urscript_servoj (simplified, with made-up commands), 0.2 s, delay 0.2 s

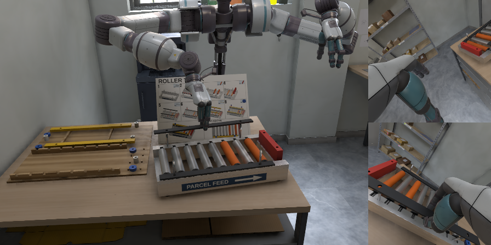R joints 113 53 -109 115 44 -55 74, 721 -177 999, 8 1 -100, 99 12 8, 9, tips 21 37 153, 23 78 155, 9 55 79. L joints 37 69 5 135 66 -94 40, 524 378 1180, 0 0 -100, -100 0 0, 119, tips 21 14 152, 30 -130 154, 6 -130 154. Torso joints 512. Base. Camera 1812 -271 1512, -91 1 -42, 4 100 -5
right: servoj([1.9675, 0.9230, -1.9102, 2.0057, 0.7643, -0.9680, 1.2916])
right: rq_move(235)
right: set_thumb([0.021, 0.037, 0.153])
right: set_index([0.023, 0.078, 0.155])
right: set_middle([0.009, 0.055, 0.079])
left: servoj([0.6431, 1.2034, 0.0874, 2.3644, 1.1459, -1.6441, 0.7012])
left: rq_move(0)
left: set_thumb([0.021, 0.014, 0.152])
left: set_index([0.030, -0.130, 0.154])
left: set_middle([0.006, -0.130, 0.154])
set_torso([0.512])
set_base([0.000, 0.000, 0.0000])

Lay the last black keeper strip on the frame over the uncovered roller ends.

right: servoj([1.9561, 0.9260, -1.9056, 2.0066, 0.7458, -0.9718, 1.3157])
right: rq_move(255)
right: set_thumb([0.023, 0.048, 0.150])
right: set_index([0.025, 0.067, 0.152])
left: servoj([0.6412, 1.2033, 0.0895, 2.3650, 1.1462, -1.6440, 0.7012])
set_base([0.000, 0.000, 0.0002])
